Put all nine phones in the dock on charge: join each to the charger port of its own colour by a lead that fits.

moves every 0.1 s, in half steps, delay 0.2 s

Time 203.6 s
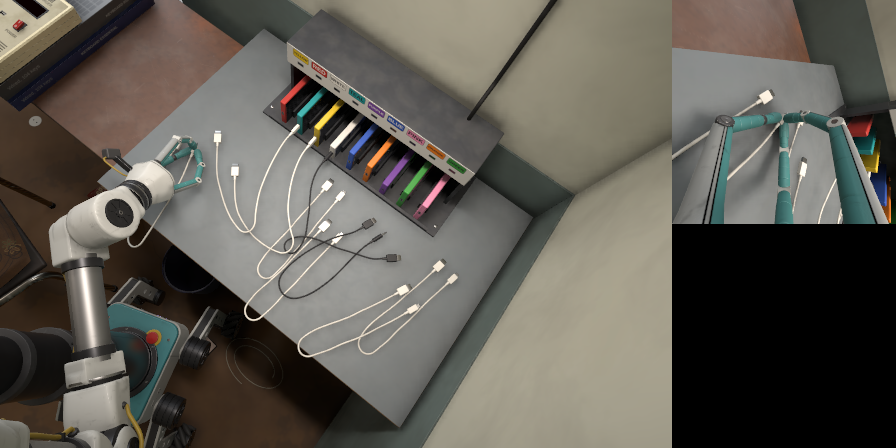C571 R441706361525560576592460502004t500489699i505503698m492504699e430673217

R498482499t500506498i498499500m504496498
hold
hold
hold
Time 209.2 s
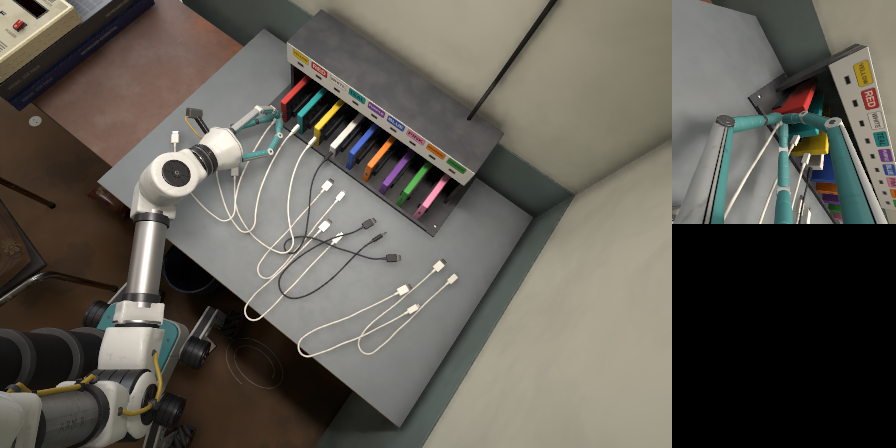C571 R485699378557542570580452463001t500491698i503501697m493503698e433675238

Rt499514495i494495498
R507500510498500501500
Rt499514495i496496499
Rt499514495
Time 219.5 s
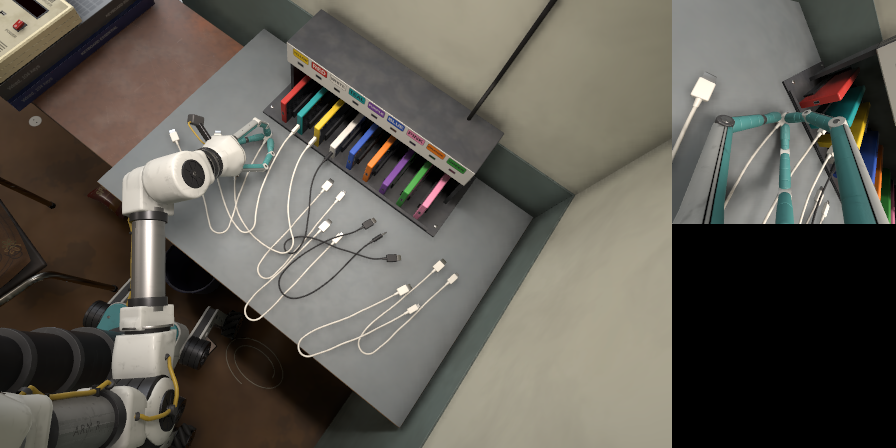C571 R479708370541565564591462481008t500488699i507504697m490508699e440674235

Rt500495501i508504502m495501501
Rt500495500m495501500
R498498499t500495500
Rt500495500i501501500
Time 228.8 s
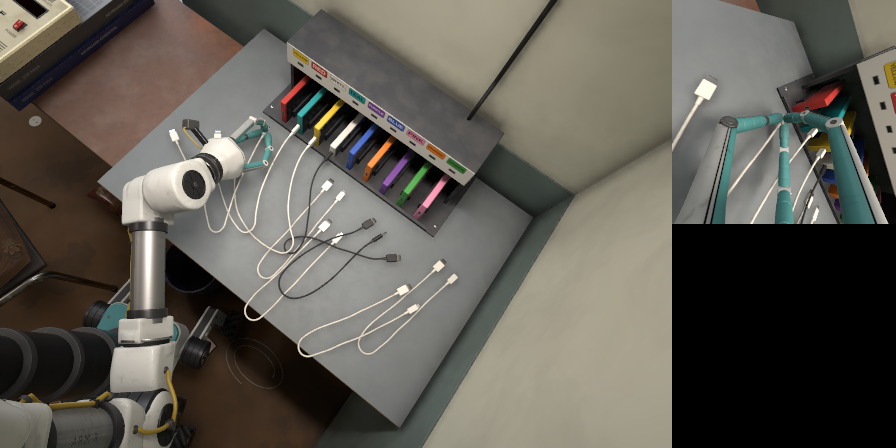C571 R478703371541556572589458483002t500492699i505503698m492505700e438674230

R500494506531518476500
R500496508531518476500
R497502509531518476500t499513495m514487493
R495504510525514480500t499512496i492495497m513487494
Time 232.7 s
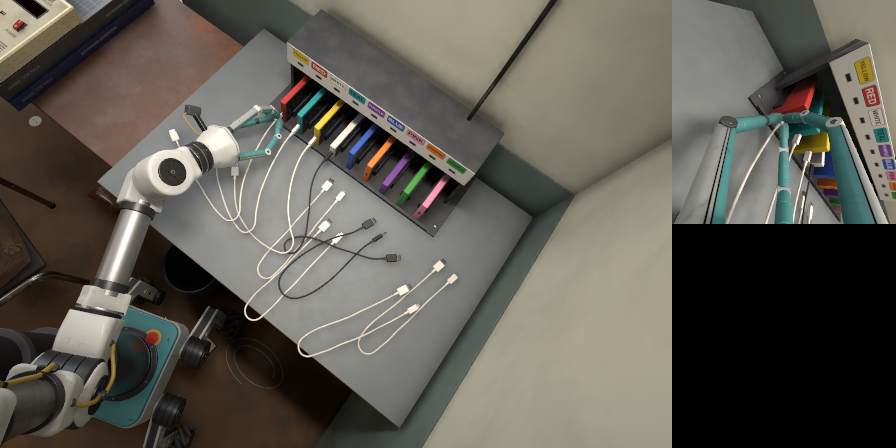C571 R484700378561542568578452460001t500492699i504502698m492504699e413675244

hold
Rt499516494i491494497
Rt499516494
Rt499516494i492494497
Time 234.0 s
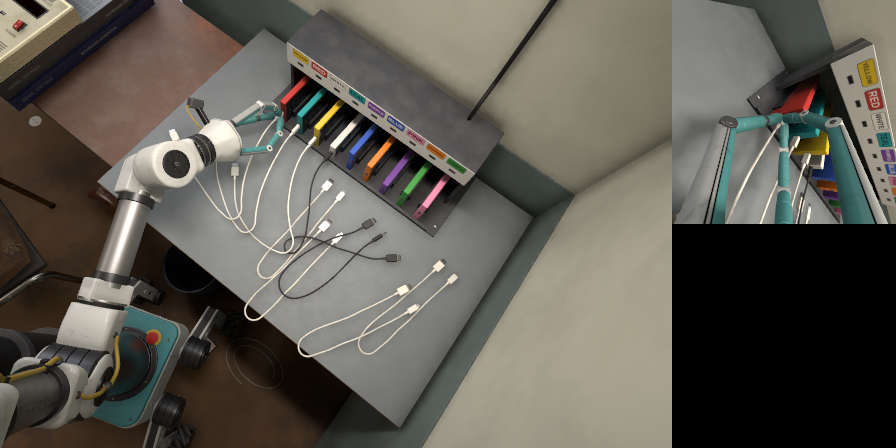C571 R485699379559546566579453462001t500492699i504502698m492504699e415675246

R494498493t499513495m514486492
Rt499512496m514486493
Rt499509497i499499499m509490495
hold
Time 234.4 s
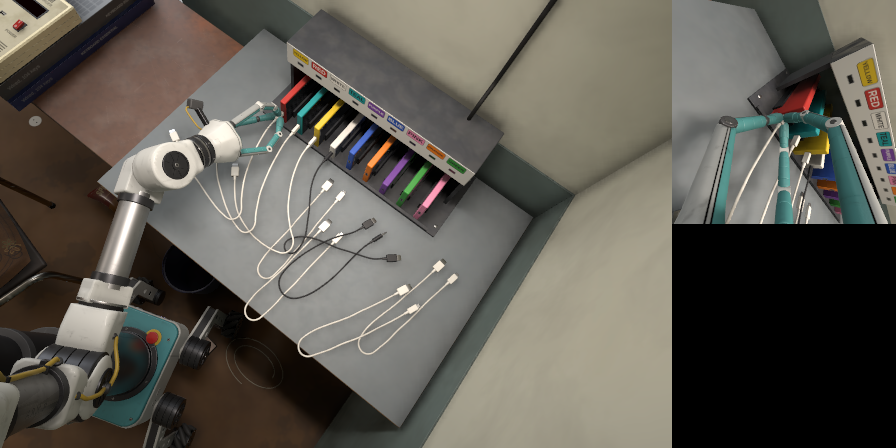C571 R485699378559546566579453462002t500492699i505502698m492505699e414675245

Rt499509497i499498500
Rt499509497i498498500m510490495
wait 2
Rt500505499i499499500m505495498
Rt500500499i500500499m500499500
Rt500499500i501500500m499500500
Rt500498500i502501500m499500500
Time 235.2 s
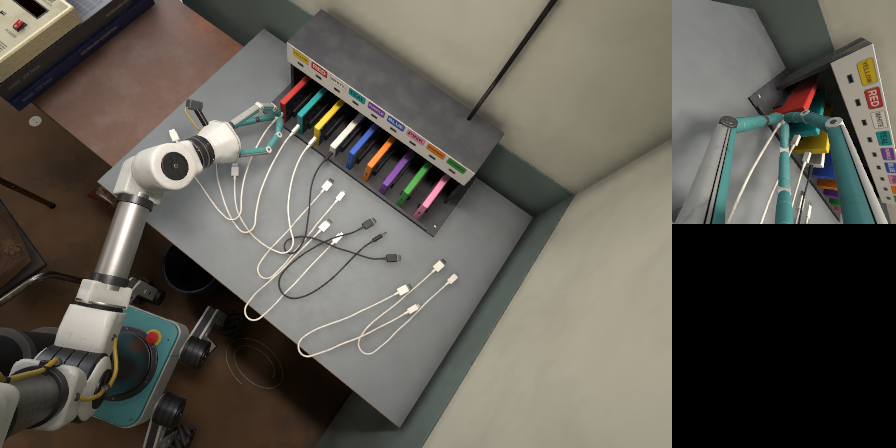C571 R485699378559546566579453462005t500490699i506503699m491506700e414675245

R497496497t500498500i502501500m498501499
R494494493t500497500i503502500m498501500
R490488486t500495500i506504500m495503500
R484484480m496502500
R477478471t500497500
R473472464m499500500
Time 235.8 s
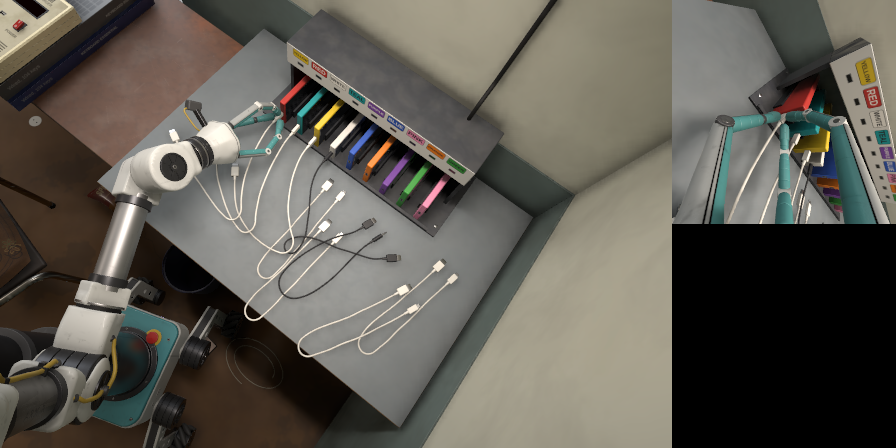C571 R484699377559546566579453462012t500487699i510505699m489507699e413675244

R476472461499494502500
R480472460495488506500
R482472453493478510500i501501500e550504437
R479474442490470515500e576502424
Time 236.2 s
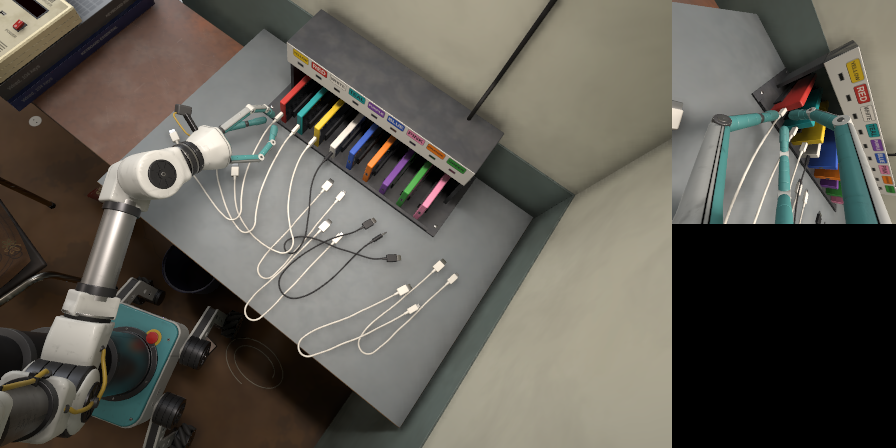C571 R480695372558546567580453463019t500484699i514507699m486509699e411674238

R476476432489466518500e597498411
R470480427487462520500
R470486427487460520500
R468492428487460520500
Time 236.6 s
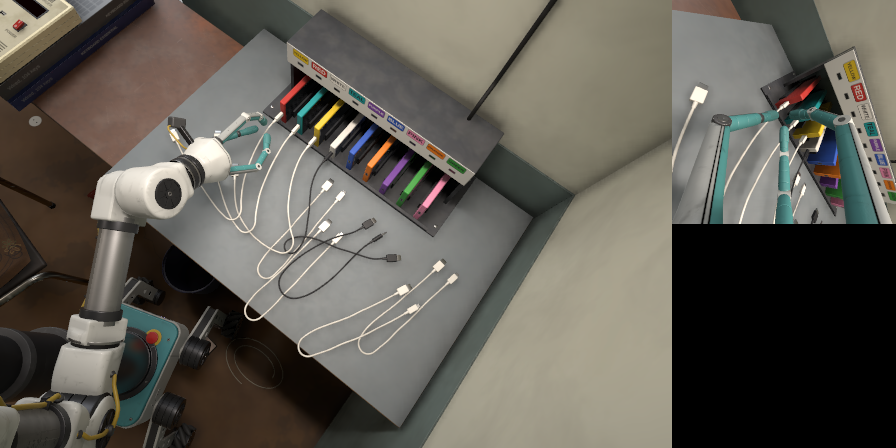C571 R477692364546553571587458475020t500484699i514508699m486508699e419675228

R470498427487460520500
R470502427487460520500
R471508429487460520500
R471514431487462520500
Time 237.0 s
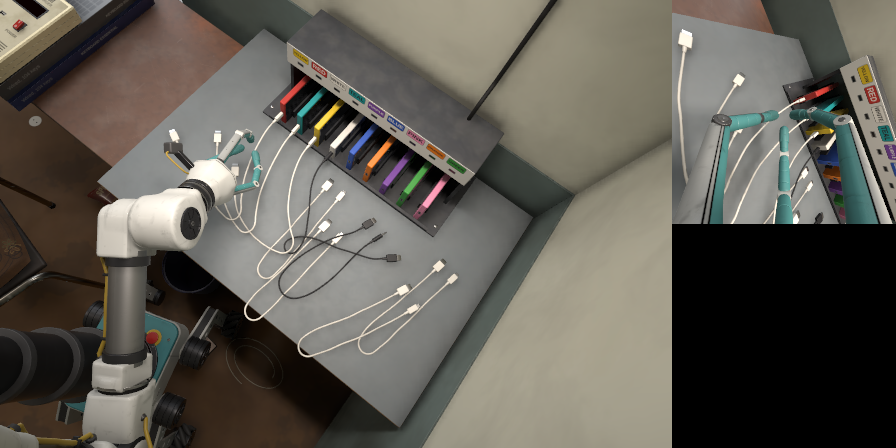C571 R470692352521562575595468500020t500484699i514508699m486508699e441670210

R474520439488470516500
R477522450491478511500
R481522464
R487518477
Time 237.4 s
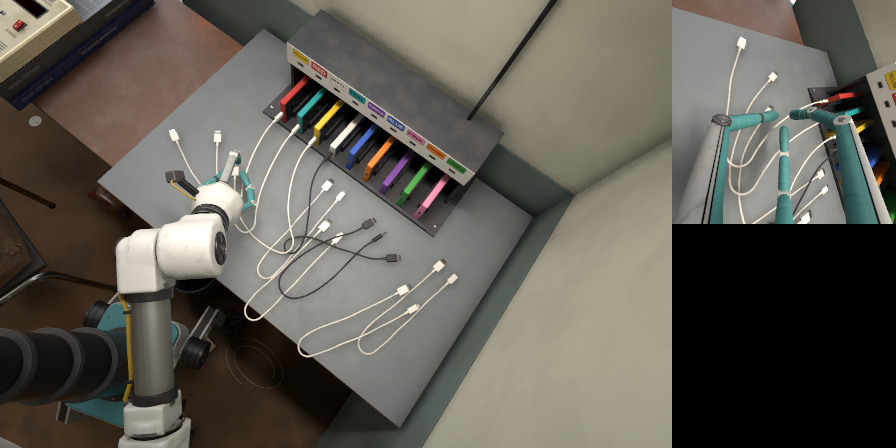C571 R465695341500568573596479520020t500484699i514508699m486508699e454662199

R492512488
Re511490488
hold
hold
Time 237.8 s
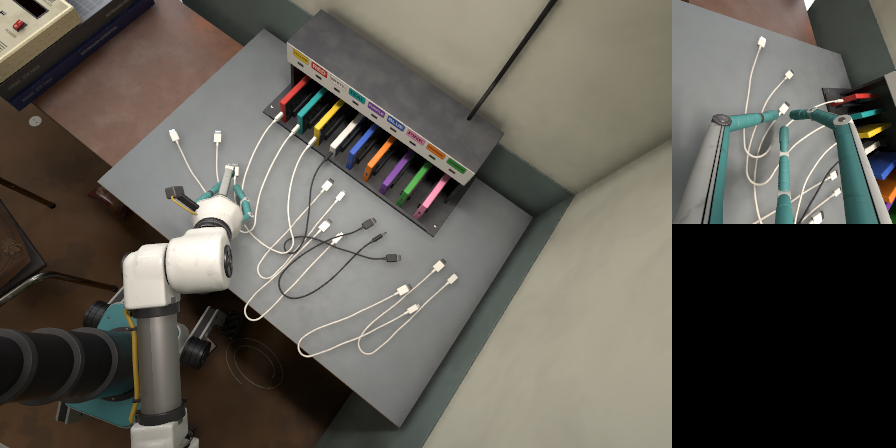C571 R463698337496569572595481524020t500484699i514508699m486508699e455660196

hold
hold
hold
hold
hold
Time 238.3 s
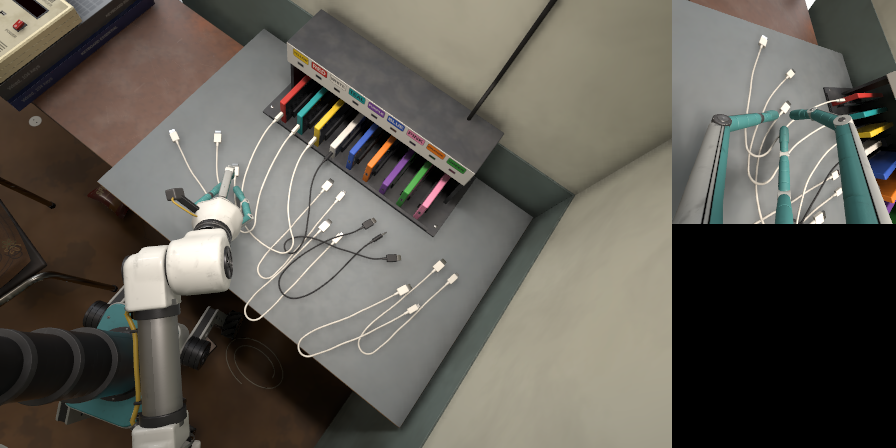C571 R463698337496569572595481524020t500484699i514508699m486508699e456659195

R499496502
hold
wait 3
R500502513500496500500
R502506527500492500500t500504499i495497499m506497498
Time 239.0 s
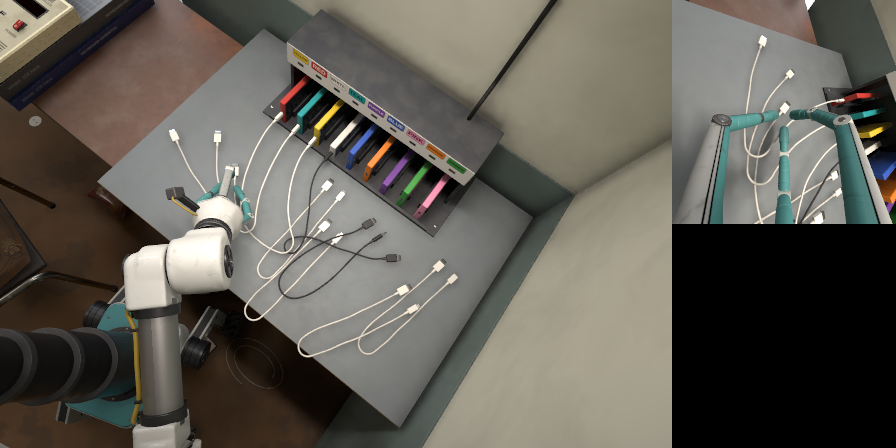C571 R463698337496569572595481524020t500484699i514508699m486508699e456659196

R504512543500488500500t500502500i499500500m502499500
R507518552501486502500t500501500i499499500m502499500
R506526555501484502500t500505498i494497498m505496498
R506534550500482500500t500501500i499500500m501499500
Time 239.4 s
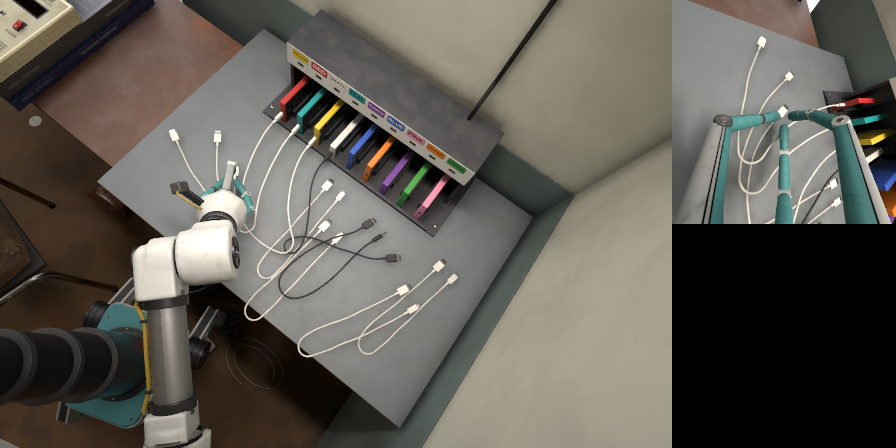C571 R464699342493569572594481528014t500486699i512507699m489507699e459660199

R504536536500484500500t500504499i495497499m505497499
R502532520500488500500t500497502i503501502m497502502
R498526509t500498501
R499518502
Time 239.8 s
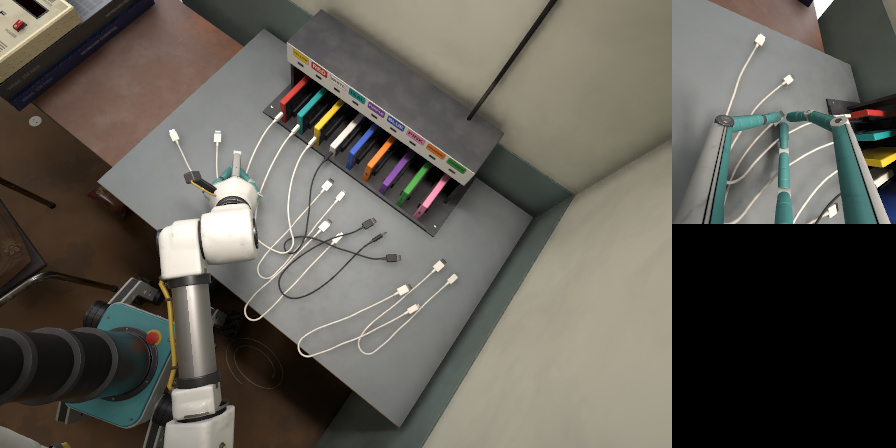C571 R464705349486569571591481537007t500489698i509505698m492504698e468660207

R498510501
hold
hold
Rt500498501
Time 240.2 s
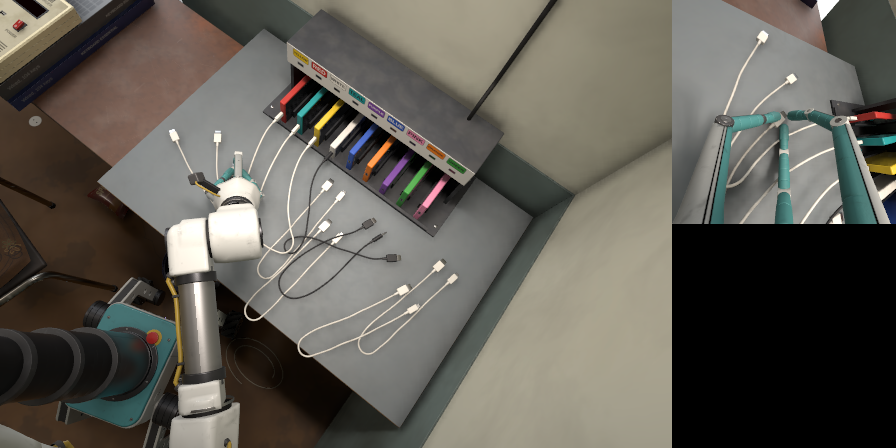C571 R464707350484569571591481538012t500488699i511506700m489506700e468659208

hold
Rt500497501
Rt500494501i502502500m497502500
R498504499499500496500t500493502
R494504500500500494500t500493502
R489504499500500492500t500493502
R487506498499500490500
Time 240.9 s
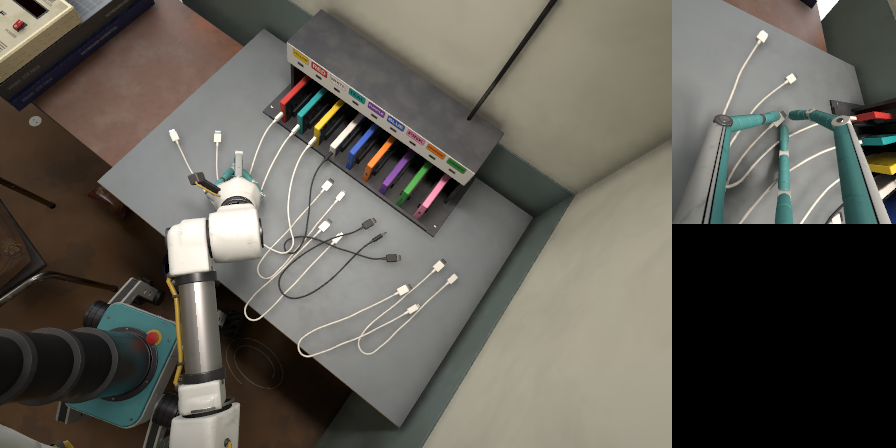C571 R465707350485569571590481538017t500487699i513508700m486508700e468659208

R487504500502500487500
R489504497507500481500
R489502497513502480500t500501500
R490502495515502481500t500502499m499499500
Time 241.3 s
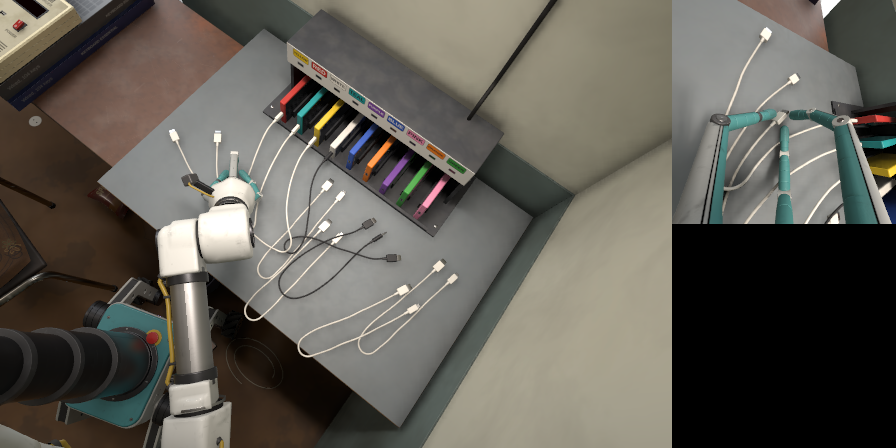C571 R463708350489569571589476538021t500480701i513508700m487509699e465661208

R490506493521502486500t500502500
R489510491524502489500t500502500
R491508490t500501500
hold
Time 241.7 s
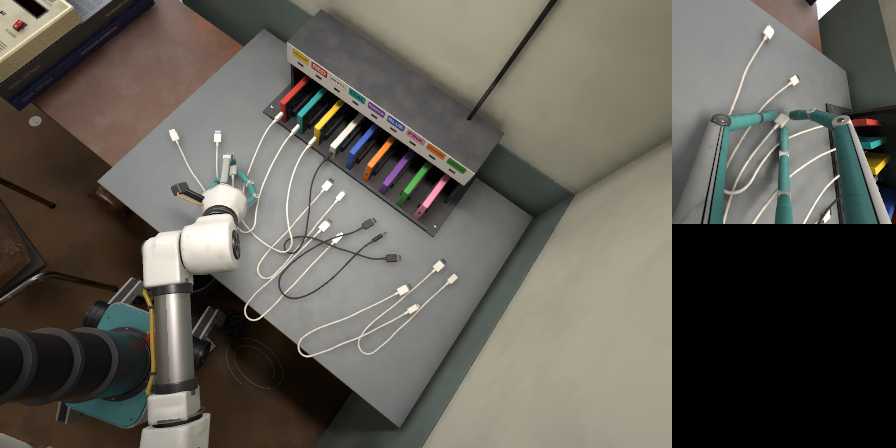C571 R462708350496562578586463534019t500484700i513508700m486508699e456663203

R497504497504500499500
R499502498502500499500t500502500i497498500m502498500
Rt500504500i496497500m503497500
Ri496497500m503497500
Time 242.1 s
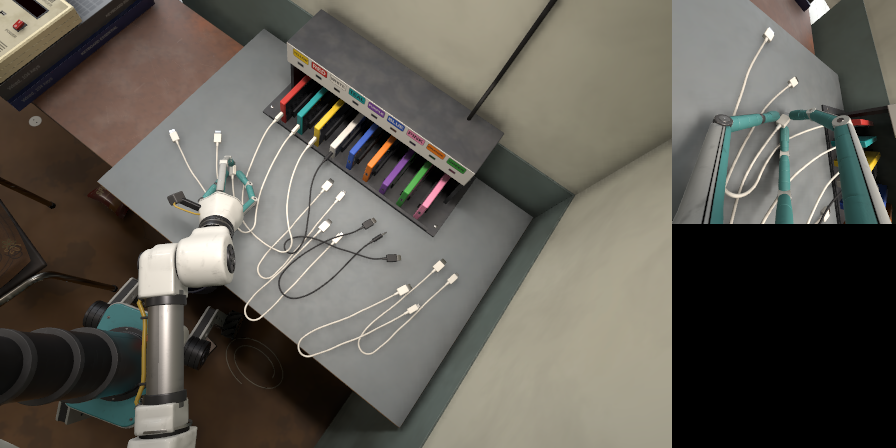C571 R462708349497559581586460532017t500486699i513508700m487508699e453663200

R498500501t500499500i499499499m500499500
Rt500504499i493496498m506496498
Rt500508497i488493495m511493496
hold
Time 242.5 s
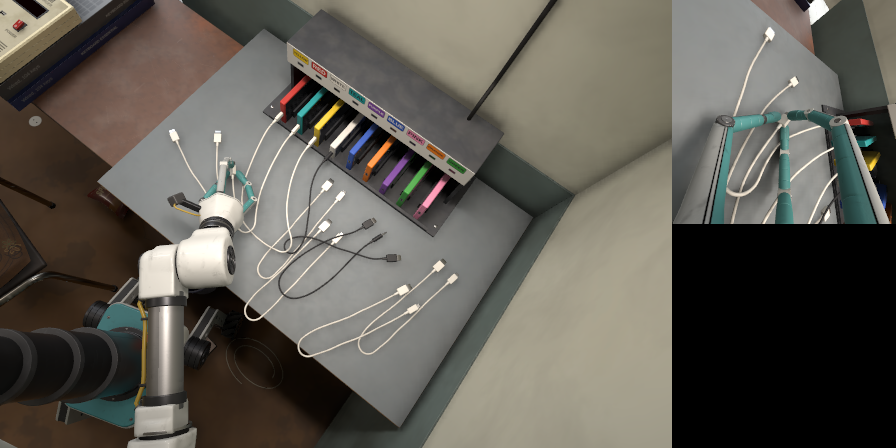C571 R462709349497558581586460532012t500488699i511506700m489507699e452663200

hold
R500498500
hold
R500498500
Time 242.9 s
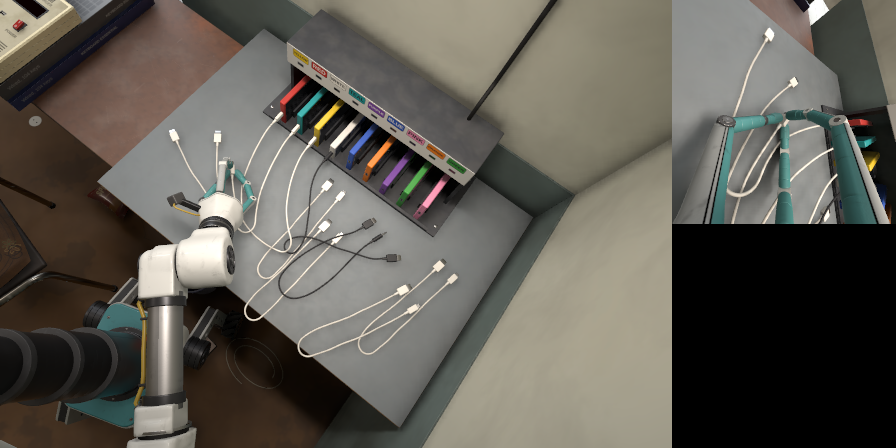C571 R461708349497558581586460532008t500491698i511503699m491506699e452663200

hold
hold
hold
R498498501
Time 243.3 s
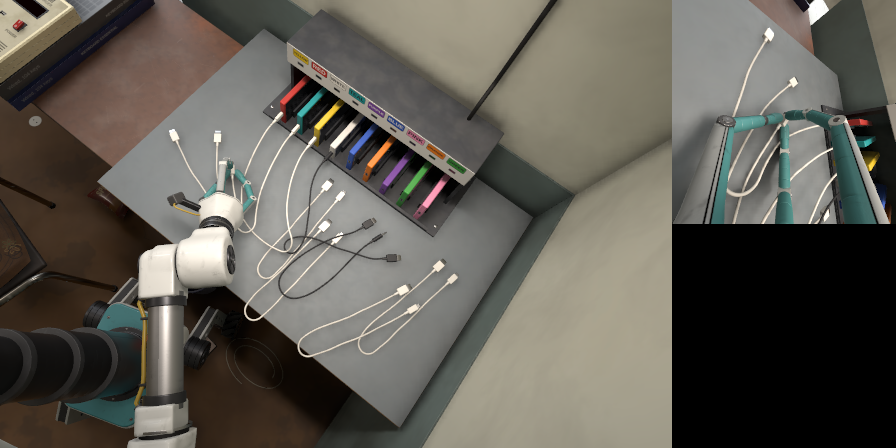C571 R462708349497558581586460532007t500491698i510503699m491506699e453663200

R498494501
R498490501
R498484501
R498478501t500502500i494500499m506496498
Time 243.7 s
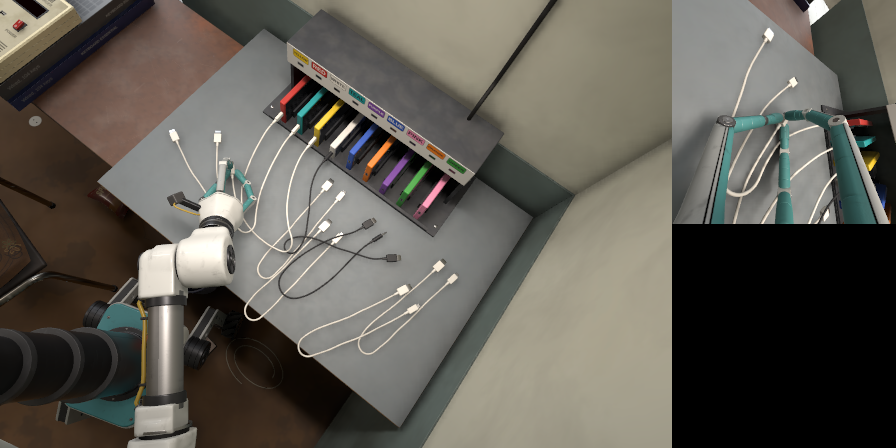C571 R462708349497559581586460532006t500492698i508502698m491506699e453663200

R498474501i495500499
R498474499
R498476499t500504499
R498482499
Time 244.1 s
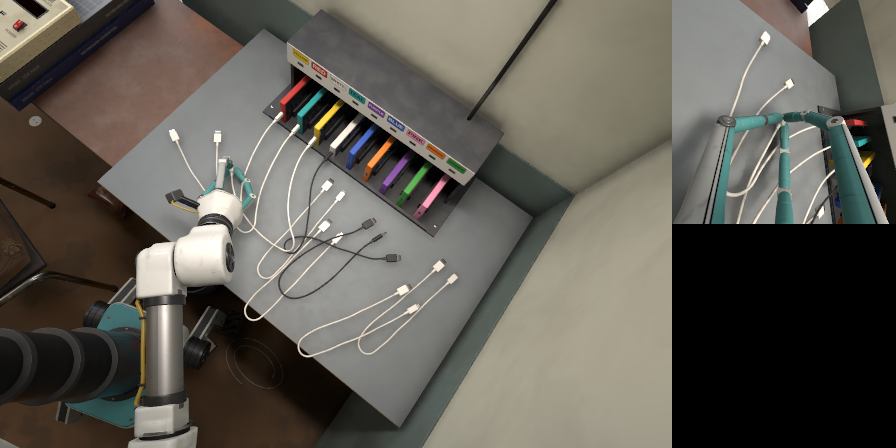C571 R462705349497559581586460532005t500491699i506502698m491506699e453663200

hold
R498494501
hold
hold
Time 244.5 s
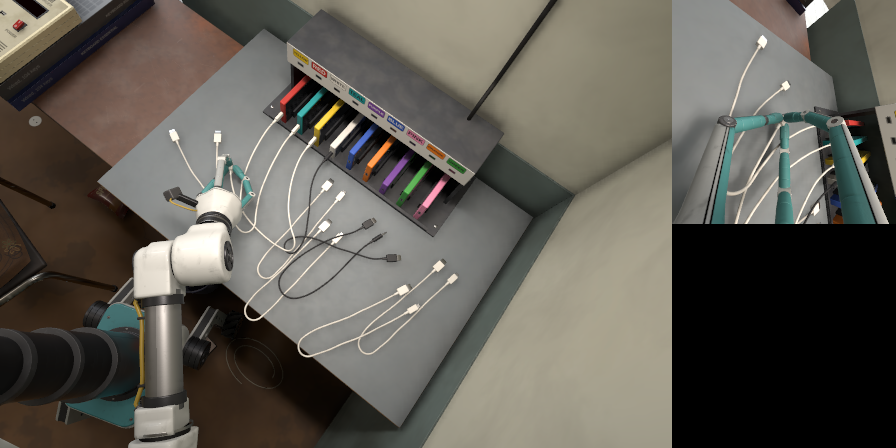C571 R462703349497559581586460532004t500491699i506502698m491506699e454662200

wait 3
R499496519t500507497i491496496m511493495
R501494539t500508497i490495496m512492495
R504490570t500508497i490495496
R506488590501502502500
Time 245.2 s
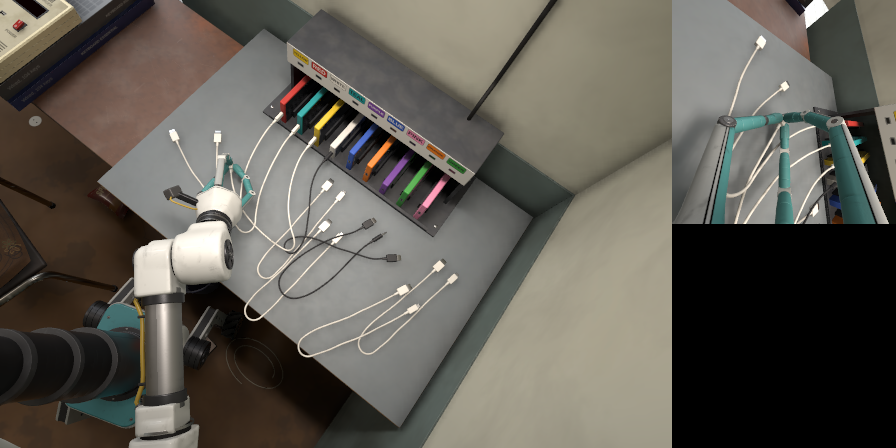C571 R462702351497558581586460532003t500492698i505502697m492506699e454663202

R506486586508508512500
R503488568513516523500i491496497m512491495
R502490549518522532500
R504488541521526536500
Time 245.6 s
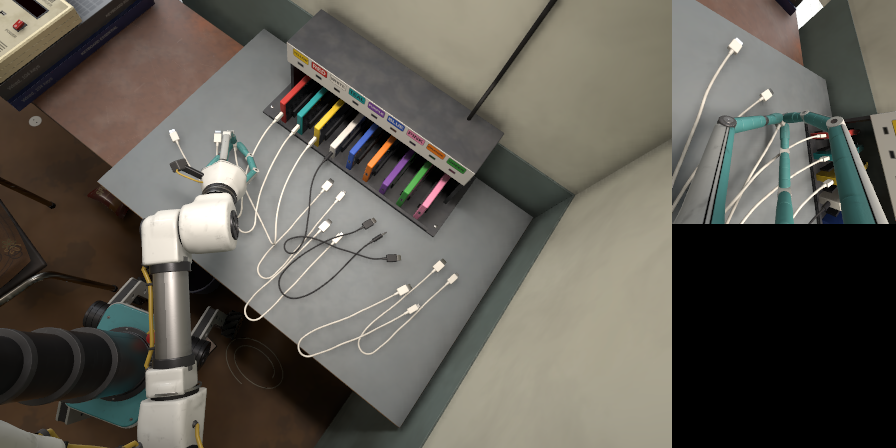C571 R463701364497556583589464528003t500492698i505501697m492506699e453668214

R504486536523526537500
R506486534523526537500
R508482533523528537500
R507480531523528537500
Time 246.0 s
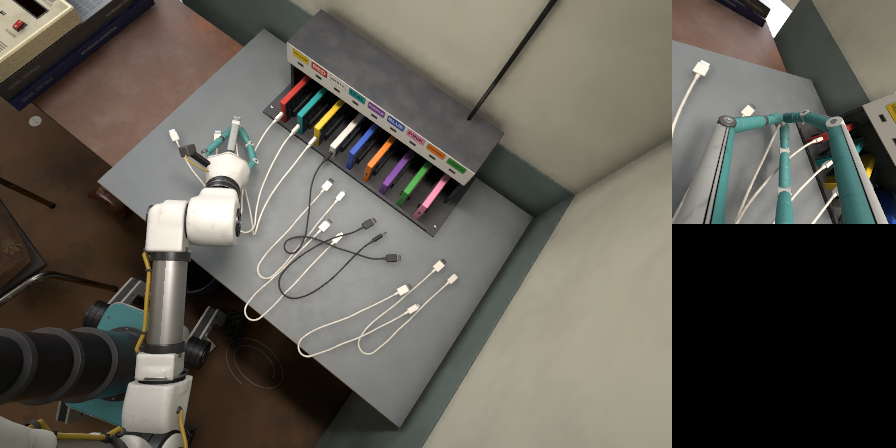C571 R465698371499545589597480511003t500492698i505501698m492506699e443671218

R508476529523528537500
R509476524520526534500
R507482517516518525500
hold
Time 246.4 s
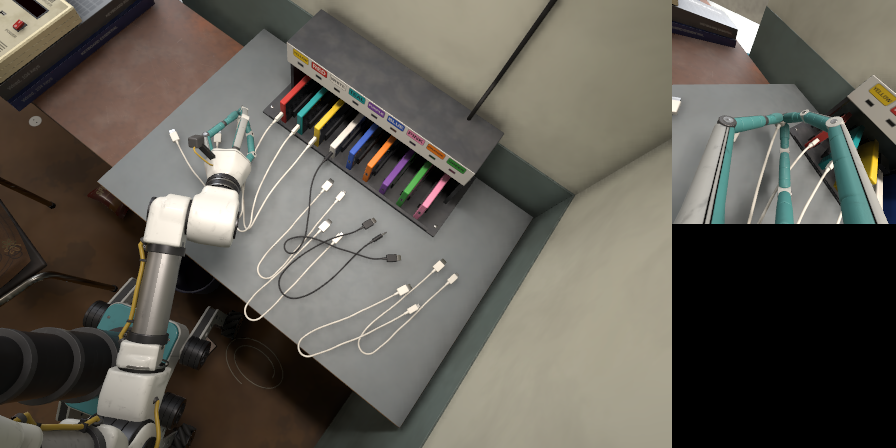C571 R467694377505534594600499495003t500492698i505501698m492506699e431674223

hold
R498496501
hold
hold
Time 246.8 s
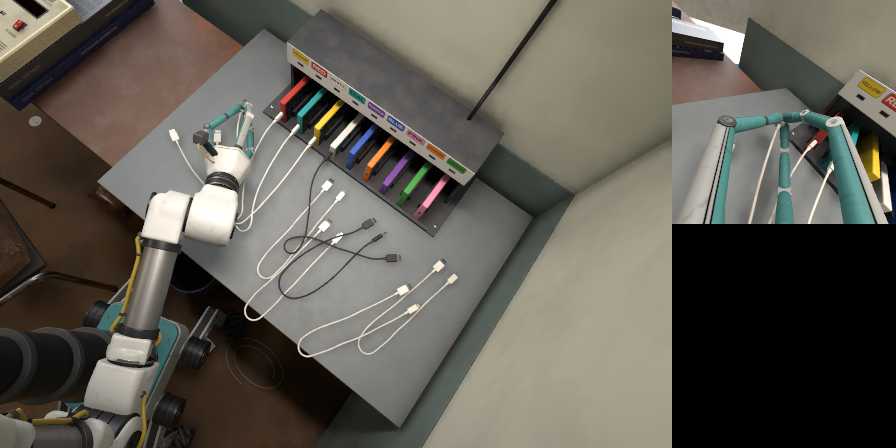C571 R468693378507530595599506491003t500492698i505501698m492506699e428674224

R502480501505488509500
R509462502509476516500e656474469
R515448502515468523500e708454464
R517444501518468526500
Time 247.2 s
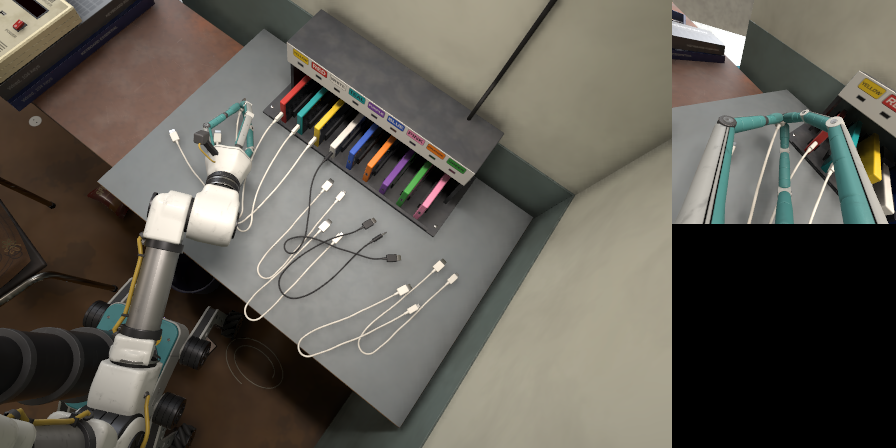C571 R467691378501528596599509496003t500492698i505501698m492506699e436673223

R517442501524472531500t500510497i488495495m514491494
R517440501527478534500t500508497i490496496m512492495
R521442502527486536500
R527450500526496538500
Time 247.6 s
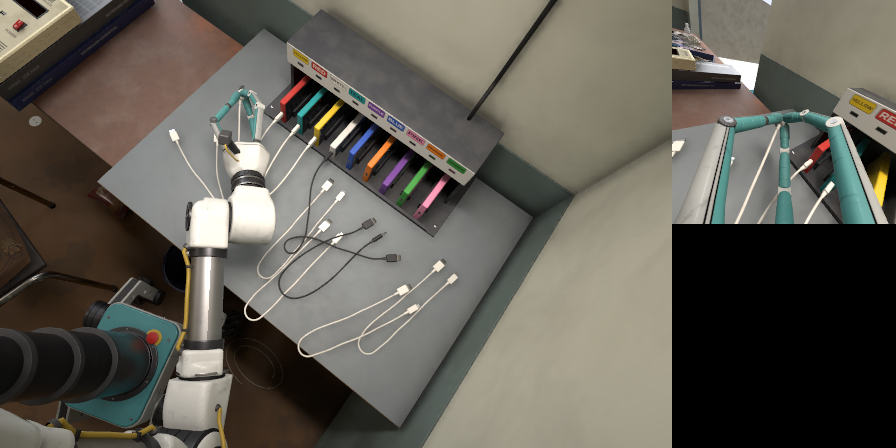C571 R469682379484517597597521512002t500492698i505501698m492506699e461666219

R534458496525506536500
R533462492523514537500
R527462494523518537500
R520464498521522537500e485514505
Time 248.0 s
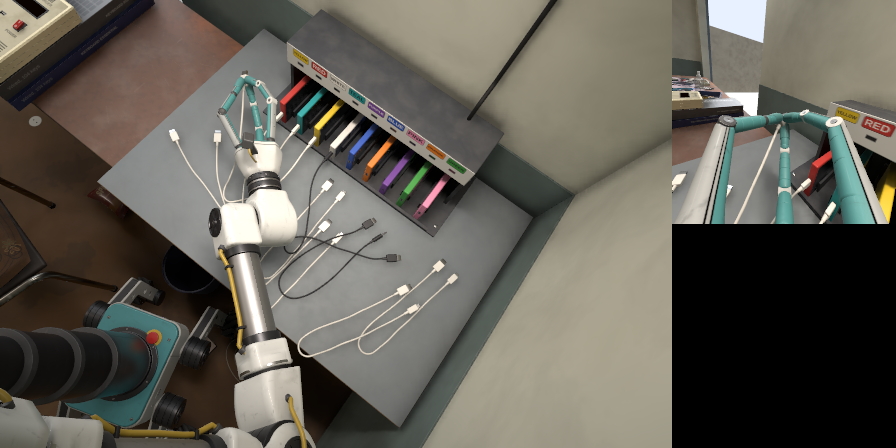C571 R473673380480498598591538519002t500492698i505501698m492506699e491647221

R517470501519526536500e462536499
R518476503516528535500e446548495
R516484504512530534500e433558491
R518486503510534535500e425560493
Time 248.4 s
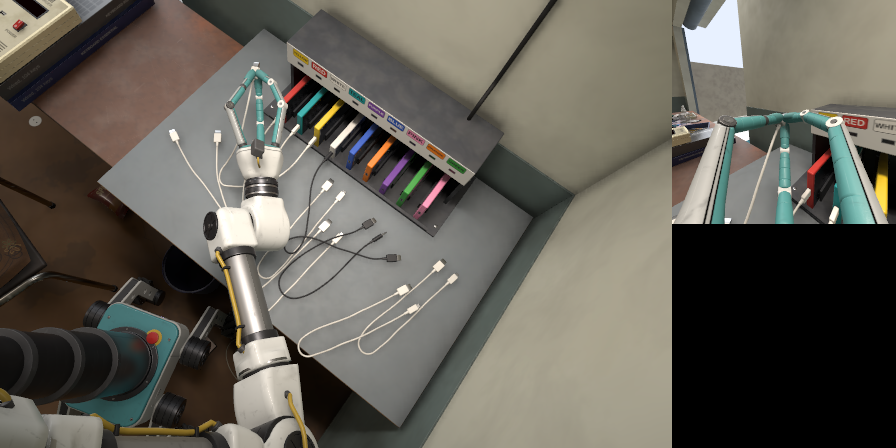C571 R478667380496483598582555513002t500492698i505501698m492506699e489649222

R518494503504536534500
R518498505501538533500
R514504506497536532500
R513510509493536531500
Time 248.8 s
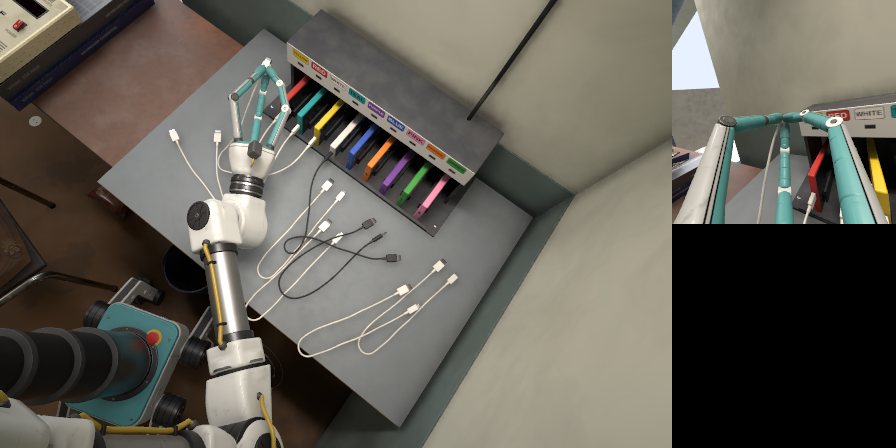C571 R482666380515480597573568503002t500492698i505501698m492506699e480656221

R513518509487534533500m511490495
R514522511482534532500
R512528511480530531500
R510532512477528528500
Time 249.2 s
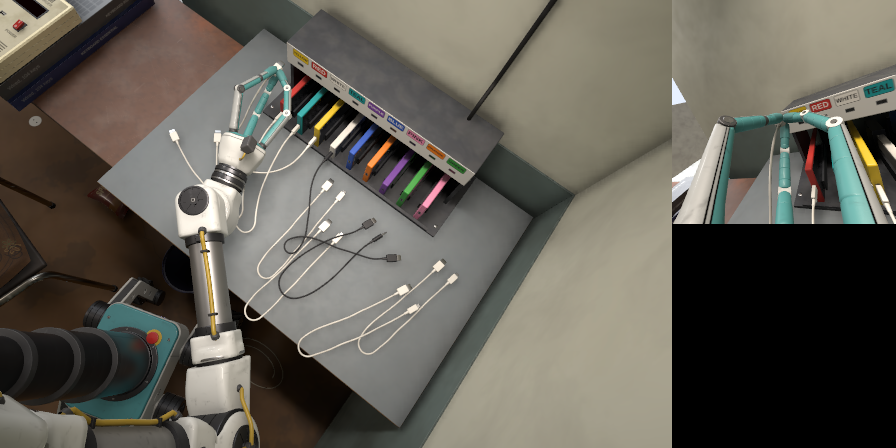C571 R487669381540490591557581484002t500492698i505501698m492506699e471663225

R509526516483518520500
R509516516489510512500
R511506516
R508502512
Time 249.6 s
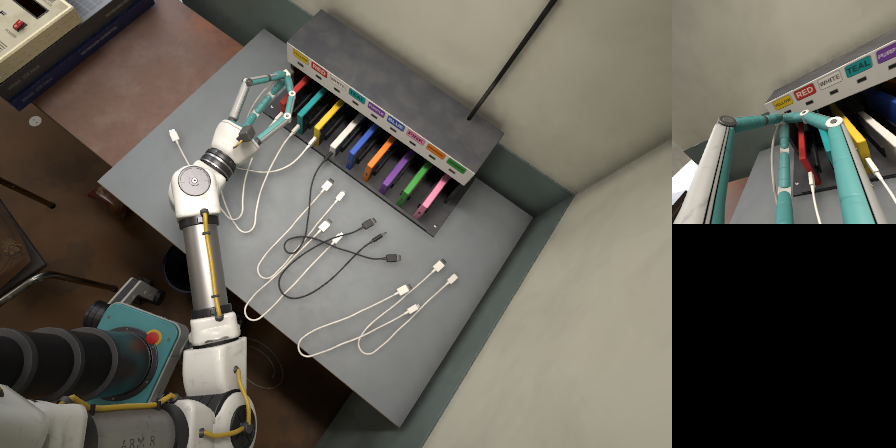C571 R490674384551504586544585470002t500492698i505501698m492506699e470664231

R505500509
hold
hold
hold
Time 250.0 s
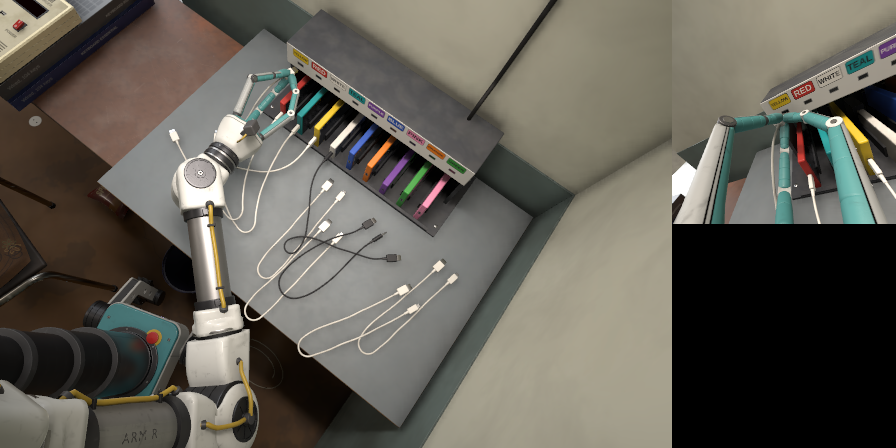C571 R492675385551505586543585469002t500492698i505501698m492506699e470664233

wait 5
R497496497
hold
hold
hold
R502498499502498499500
R505498503
R507498504502496499500
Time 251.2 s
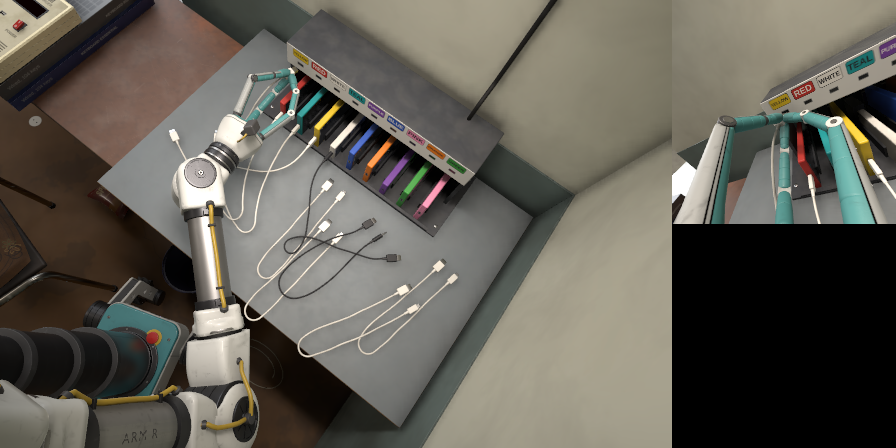C571 R492675385551505586543585469002t500492698i505501698m492506699e471664233

R508498506
R506498507
R504498507
R502498506
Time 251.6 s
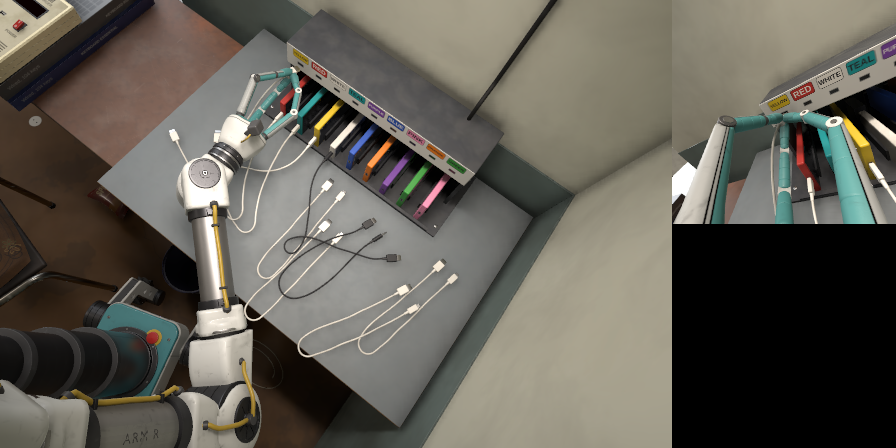C571 R493675386550504587544585471002t500492698i505501698m492506699e472663233

R502498506
R499498504
R499498504
R499498504
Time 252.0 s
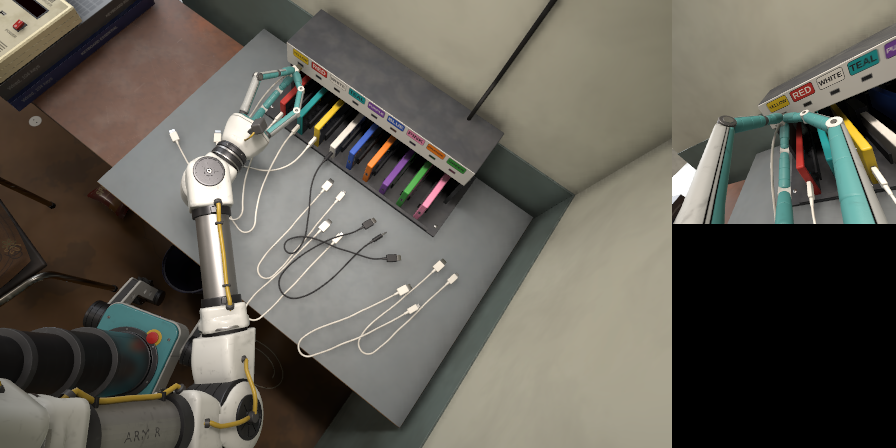C571 R494675387550504587544585471002t500492698i505501698m492506699e472663234

R499498504
R499498504502498499500
R499498502502496499500
R501498502500494500500
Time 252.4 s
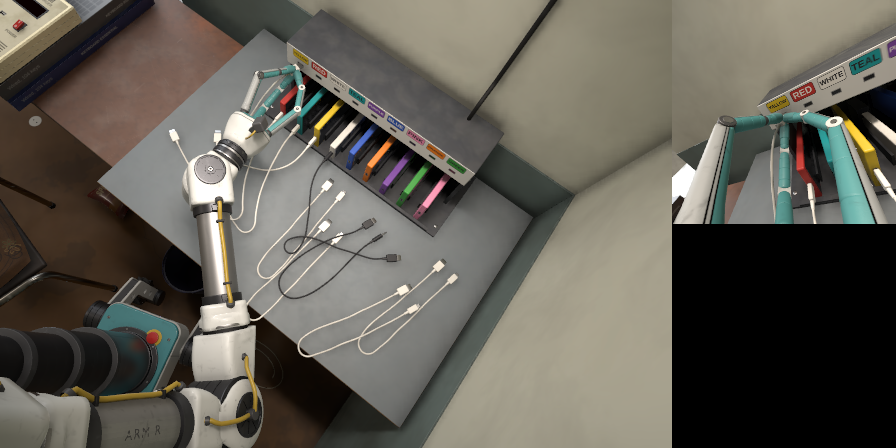C571 R494675388550504587544585471002t500492698i505501698m492506699e472663235

R501496502500492500500
R501496502500490500500
R502496501500486500500i490496496m513491494
R504496501500484500500t500510496i488495495m515490493
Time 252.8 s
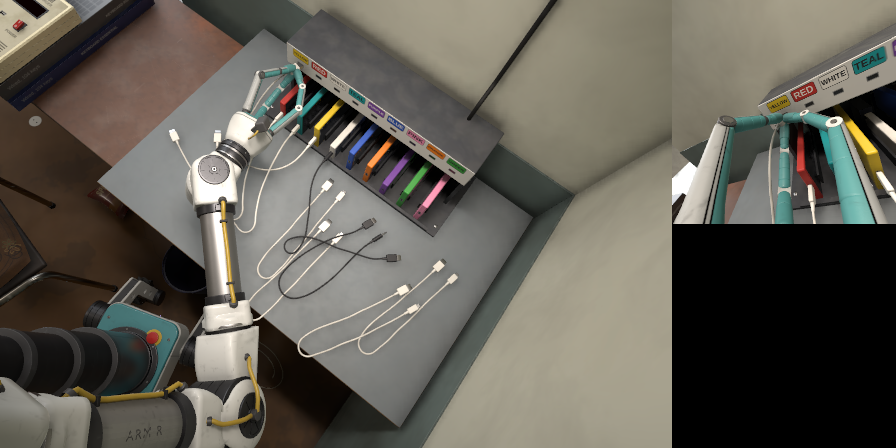C571 R494675389547504588544585473002t500492698i505501697m492506699e474662234

R507496502500482500500t500512496i486494494m517489492
R509496502500482500500i485493494m518488492
R511496501500482500500
R511496503499484498500
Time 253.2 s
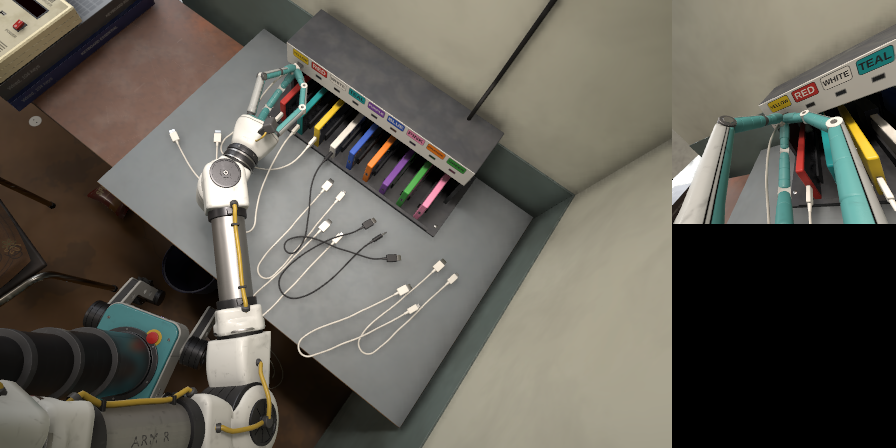C571 R494675389539504592546585477002t500493698i504501697m492506699e480658232

R509496503499488498500
R507496504500492500500
Ri487494495
hold
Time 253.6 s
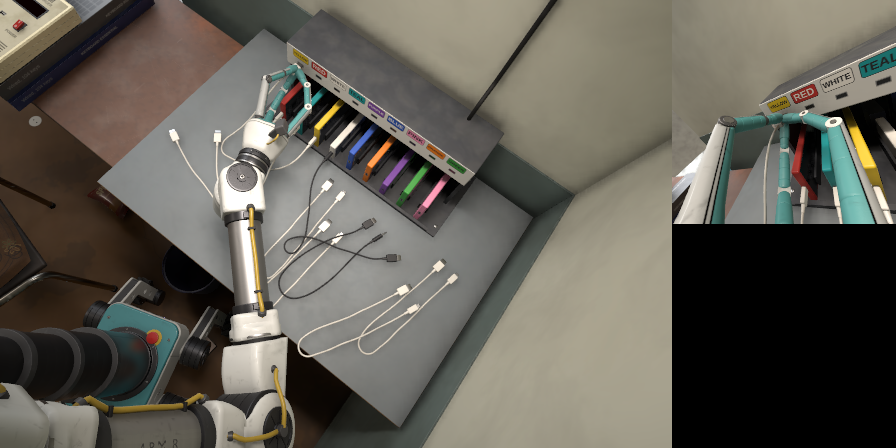C571 R495675388531504595549585480001t500493698i503501697m492506699e484655231

R502496506
hold
hold
R501496504500498500500i489495496
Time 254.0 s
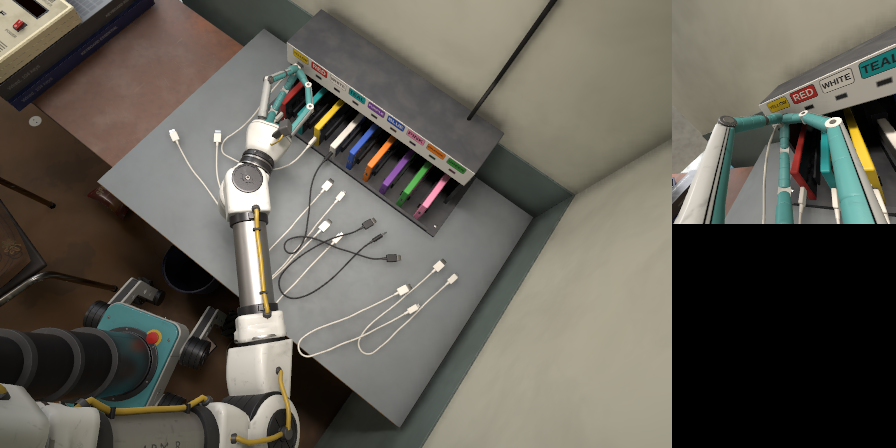C571 R496675388530504595548585481001t500493698i503501697m492506699e485654230

R502496501498494501500
R504496499498490501500
R506496498500486500500i490495496m516488492
R506496498500482500500
R508496500500482500500
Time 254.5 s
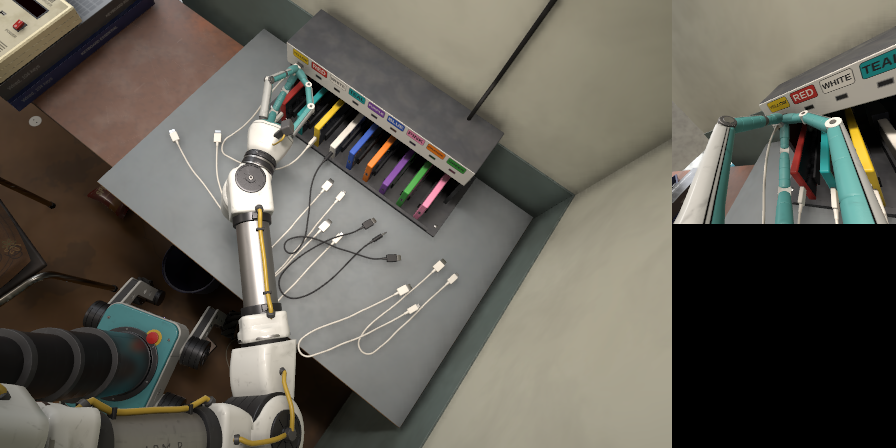C571 R496675388527505596549585482001t500493698i503501697m492506699e488652230

R508496500500482500500
R507496502500486500500
hold
R501496504500498500500
